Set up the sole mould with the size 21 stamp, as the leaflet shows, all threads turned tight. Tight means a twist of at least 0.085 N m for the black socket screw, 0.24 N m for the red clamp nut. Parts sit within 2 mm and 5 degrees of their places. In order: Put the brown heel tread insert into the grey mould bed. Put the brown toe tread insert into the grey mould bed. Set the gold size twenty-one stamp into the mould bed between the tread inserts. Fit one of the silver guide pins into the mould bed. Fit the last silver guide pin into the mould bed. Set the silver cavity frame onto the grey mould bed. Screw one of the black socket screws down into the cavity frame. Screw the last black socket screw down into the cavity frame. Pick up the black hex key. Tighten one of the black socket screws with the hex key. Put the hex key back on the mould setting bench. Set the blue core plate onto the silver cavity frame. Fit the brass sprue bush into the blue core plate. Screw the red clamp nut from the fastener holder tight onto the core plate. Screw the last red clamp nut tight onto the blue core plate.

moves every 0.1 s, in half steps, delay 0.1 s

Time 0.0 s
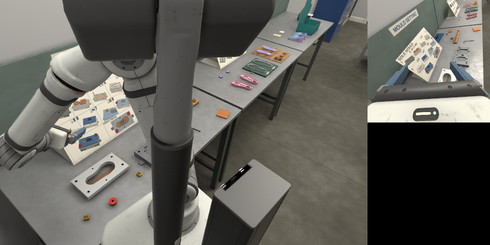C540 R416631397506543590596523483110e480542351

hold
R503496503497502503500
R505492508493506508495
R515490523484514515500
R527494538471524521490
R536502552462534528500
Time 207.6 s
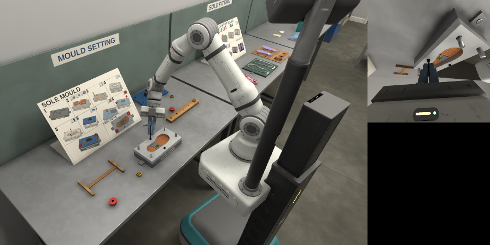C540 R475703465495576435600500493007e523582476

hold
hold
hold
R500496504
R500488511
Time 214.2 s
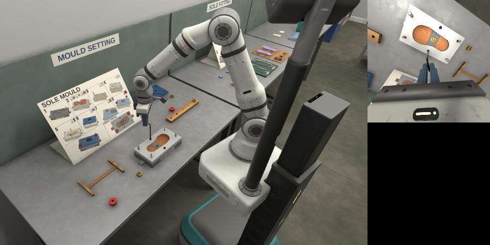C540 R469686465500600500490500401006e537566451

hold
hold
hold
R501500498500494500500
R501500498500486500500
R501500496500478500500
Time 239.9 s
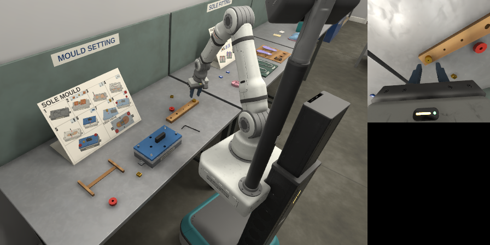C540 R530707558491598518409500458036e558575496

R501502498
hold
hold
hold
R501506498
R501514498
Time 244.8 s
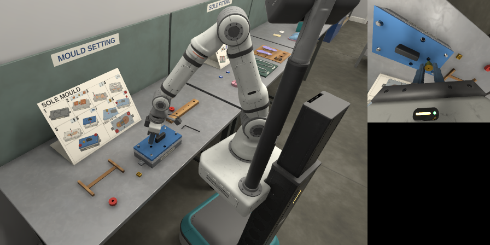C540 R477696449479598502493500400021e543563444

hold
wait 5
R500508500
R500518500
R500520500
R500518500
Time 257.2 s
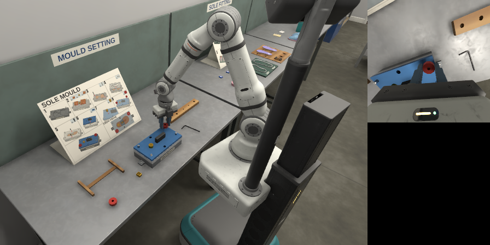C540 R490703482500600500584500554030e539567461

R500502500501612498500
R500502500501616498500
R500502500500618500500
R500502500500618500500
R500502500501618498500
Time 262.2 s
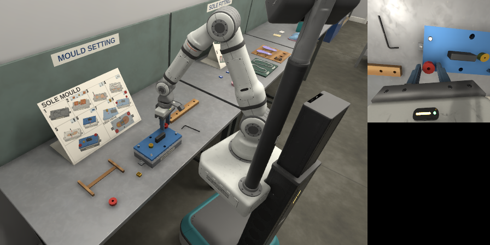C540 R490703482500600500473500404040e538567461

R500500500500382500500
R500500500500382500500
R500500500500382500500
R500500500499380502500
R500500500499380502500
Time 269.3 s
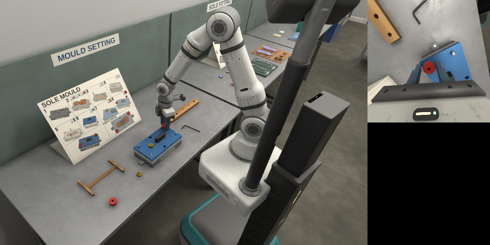C540 R490703482500600500573500431040e538567461

R500500500500382500500
R500498500500382500500
R501498498499382502500
R500500500499382502500
R500500500500382500500
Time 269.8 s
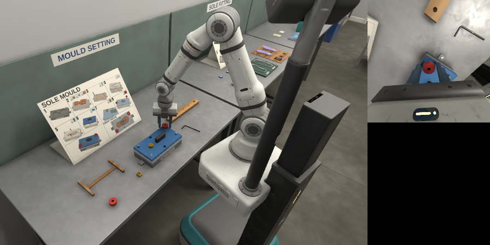C540 R490703481500600500598500522040e538567461

R500500500500408500460
R500500500499454502500
hold
hold
hold
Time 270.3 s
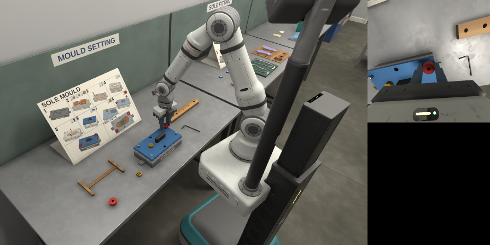C540 R490703482500600500573500568030e538567461

hold
R500500500500526500500
R500500500501572498500
R500500500501606498500
R500500500500616500500
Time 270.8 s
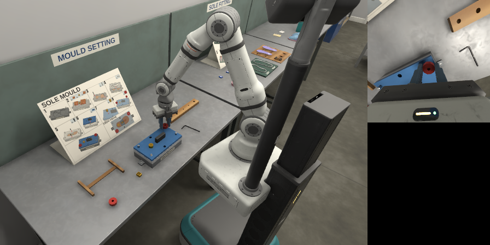C540 R490703482500600500596500530030e538567461

R500500500501618498500
R500500500501618498500
R500500500500618500500
R500500500500618500500
R498500499501618498500
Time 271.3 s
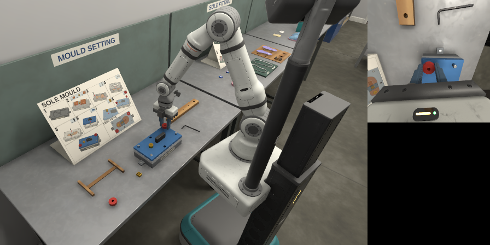C540 R491703482500600500571500430030e538567461

R498500499500618500500
R498500499498620499500
R498500499498620499500
R498500499500618500500
R498500499500618500500
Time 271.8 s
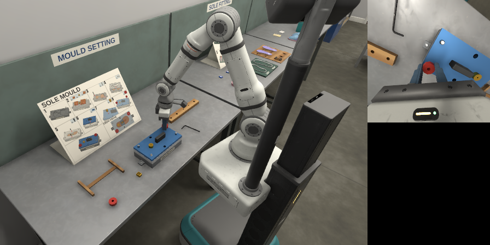C540 R491704481500600500471500404030e538567461

R498500499500618500500
R499500502500620500500
R499500502500620500500
R499500502500618500500
R499500502500618500500
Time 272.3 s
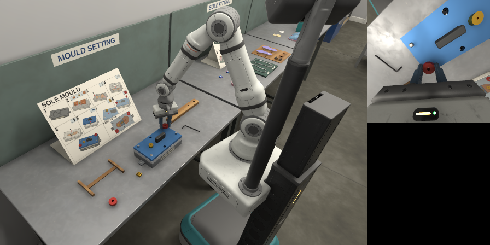C540 R490704481500600500402500482030e538567461

R499500502500618500500
R499500502500620500500
R499500502500620500500
R499500502500618500500
R500500500500618500500
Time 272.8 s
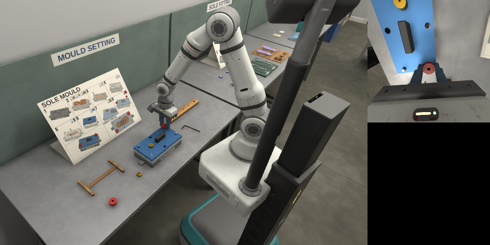C540 R490704481500600500447500585030e538568461

R500500500500618500500
R500500500500618500500
R500500500500594500500
R500500500500548500500
hold
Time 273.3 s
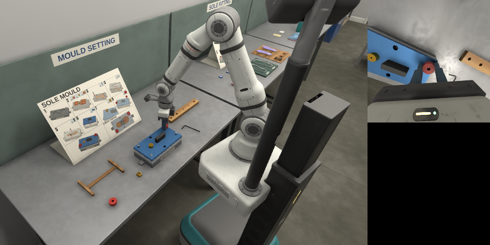C540 R490704482500600500519500598030e538568461

hold
R500498500500500500510
hold
hold
hold
hold
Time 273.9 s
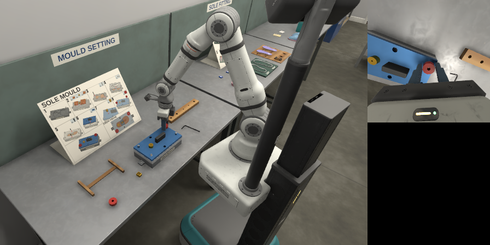C540 R490703482500600500519500598040e538567461

hold
R500500500500492500500
R500500500500452500500
R500500500500408500500
R500500500500386500500
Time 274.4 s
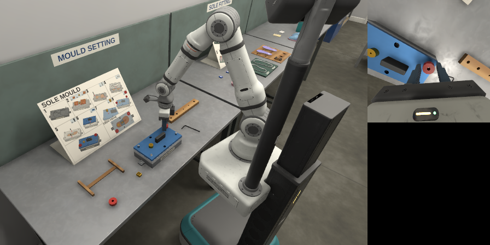C540 R490704482500600500485500599040e538567461

R500500500500382500500
R500500500500382500500
R500500500500382500500
R503500499500382500500
R503500499500382500500
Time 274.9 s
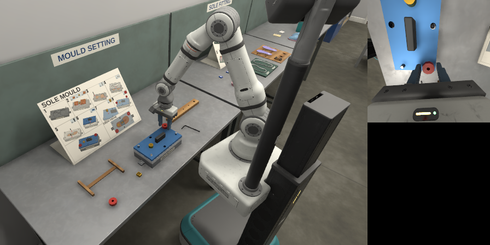C540 R490704482500600500406500533040e538567461

R500500500500382500500
R500500500500380500500
R500500500500380500500
R500498500500382500500
R500498500500382500500
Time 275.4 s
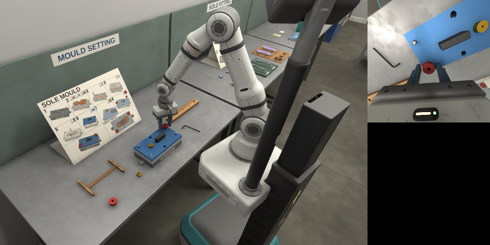C540 R490704481500600500427500431040e538567461

R500500500500382500500
R500500500500382500500
R500500500500382500500
R500500500500382500500
R500500500500382500500
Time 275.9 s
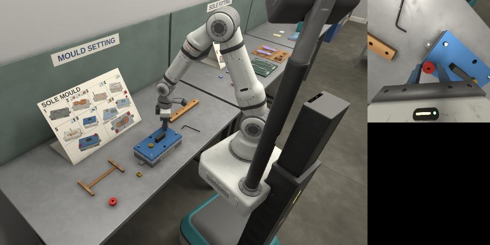C540 R490704481500600500537500407040e538568461

R500500500500382500500
R500500500500382500500
R500500500500382500500
R500498500500382500500
R500498500499382502500
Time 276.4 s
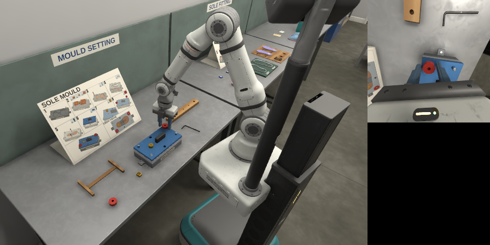C540 R490704482501600500598499479040e538568461

R500500500499382502500
R502500501500382500500
R500500500500388500460
R500500500500430500500
R500500500500474500500
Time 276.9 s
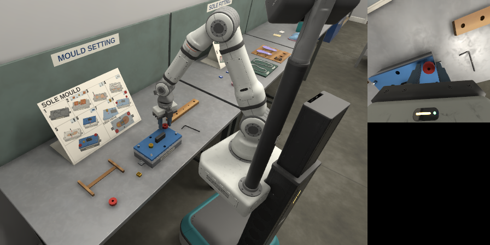C540 R490704482501600500574500567033e538568461

hold
hold
hold
R500500500500508500500
R500500500500548500500
R500500500500592500500
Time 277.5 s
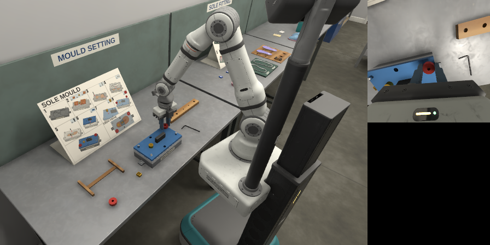C540 R490704482501600500577500564030e538568461

R500500500500614500500
R500500500500618500500
R500500500500618500500
R500500500500618500500
R498500499500618500500
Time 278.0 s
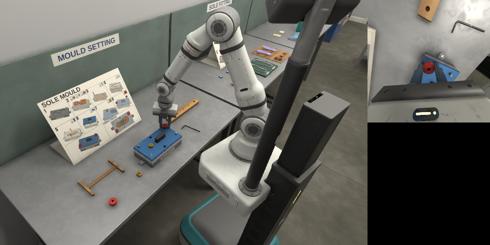C540 R490704482500600500594500466030e538568461

R498500499501618498500
R498500499501618498500
R498500499500620500500
R498500499500620500500
R498500499500618500500
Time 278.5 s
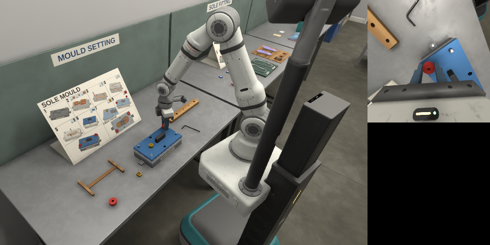C540 R491704482500600500513500401030e538568461

R498500499500618500500
R498500499500618500500
R498500499500618500500
R499500502500618500500
R499500502500618500500
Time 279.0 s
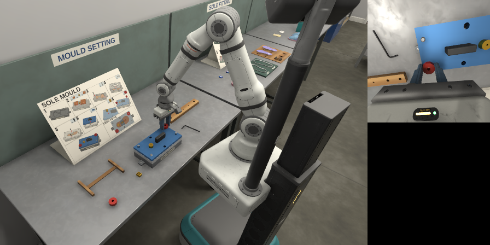C540 R490704481500600500419500442030e538568461

R499500502500618500500
R499500502500620500500
R499500502498620499500
R499500502498618499500
R500500500500618500500
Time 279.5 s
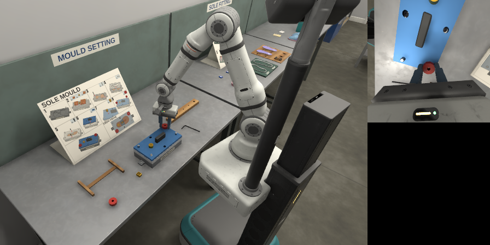C540 R490704481500600500411500545030e538568461

R500500500501618498500
R500500500501618498500
R500500500500618500500
R500500500500610500500
R500500500500570500500
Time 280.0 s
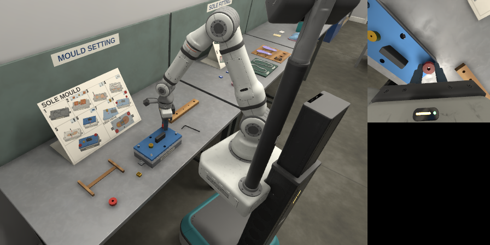C540 R490704481500600500498500600030e538568461

R500500500500528500500
hold
hold
R500500500500500500510
hold
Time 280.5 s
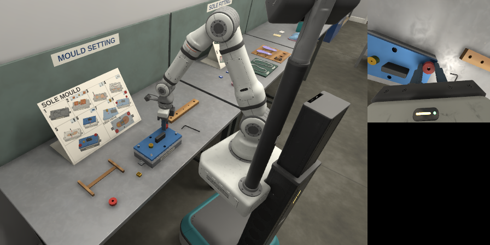C540 R490704482500600500519500598030e538568461

hold
hold
R500498500500492500500
R500498500500452500500
R500500500500412500500
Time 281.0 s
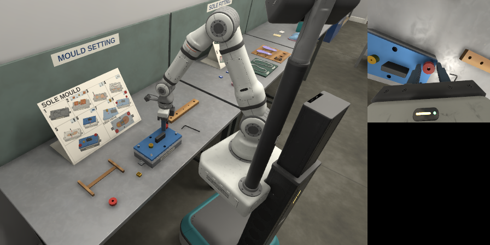C540 R490704482500600500505500600040e538568461

R500500500500390500500
R500500500500386500500
R500500500500386500500
R500500500500386500500
R500500500500386500500
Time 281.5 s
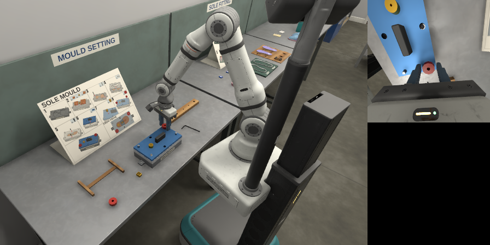C540 R490704482500600500417500556040e537568461

R503498499500386500500
R503498499500386500500
R500500500500386500500
R500500500500388500500
R500500500500388500500
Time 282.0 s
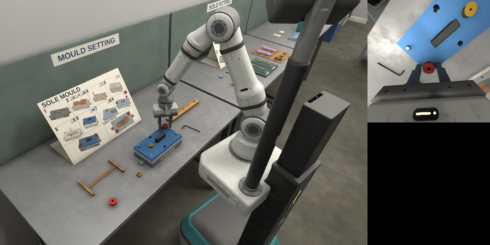C540 R490704481500600500410500456040e538568461

R500500500500386500500
R500500500500386500500
R500500500500386500500
R500500500500386500500
R500500500500386500500
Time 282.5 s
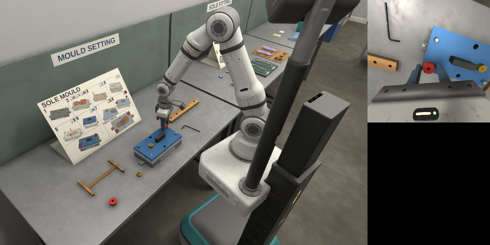C540 R490704481500600500493500400040e538568461

R500500500500394500460
R500498500500432500500
R500498500500474500500
R500500500
hold
